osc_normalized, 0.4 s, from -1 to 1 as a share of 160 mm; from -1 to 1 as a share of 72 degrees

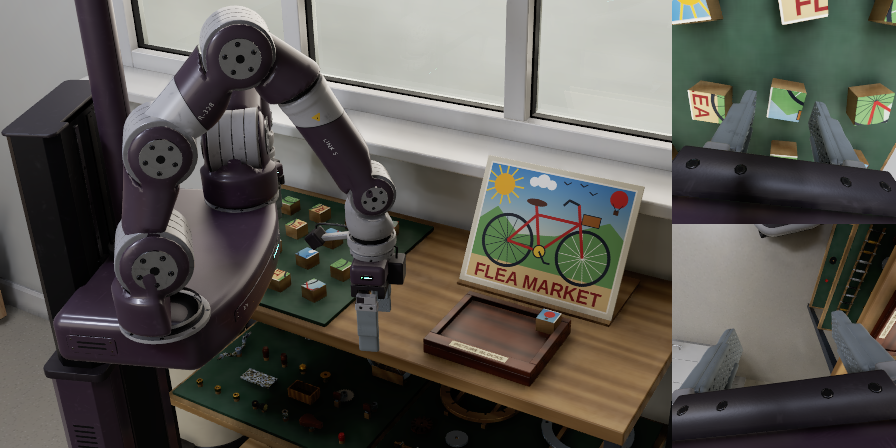R 341 -74 251, 0 0 -100, 0 100 0, 94. L -42 622 53, 1 -1 -100, -87 50 -1, 56. Base. Camera 585 -1274 1085, -21 85 -48, 98 21 -6

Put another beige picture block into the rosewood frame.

[0.000, 0.000, 0.000, 0.000, 0.000, 0.000, -1.00, -0.002, 0.003, -0.098, -0.005, -0.001, 0.000, 0.40, 0.000, 0.000, 0.000]
